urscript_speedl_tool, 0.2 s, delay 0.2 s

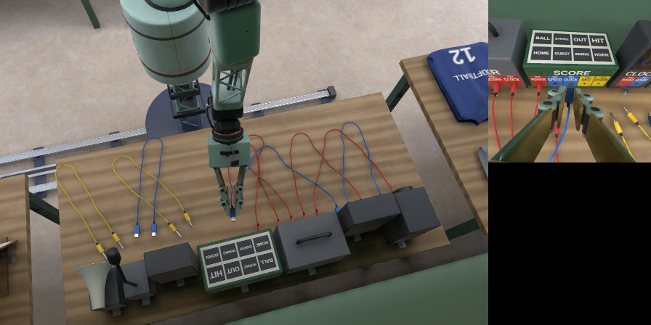R -10 1154 330, 5 77 -64, -100 0 -9, 15. Base. Camera 1302, 2 92 38, 100 -2 0

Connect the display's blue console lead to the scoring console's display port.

speedl(in_tool([-0.059, -0.082, 0.078, 0.13, 0.00, -0.17]), a=5)
rq_move(255)
set_base([0.000, 0.000, 0.00])
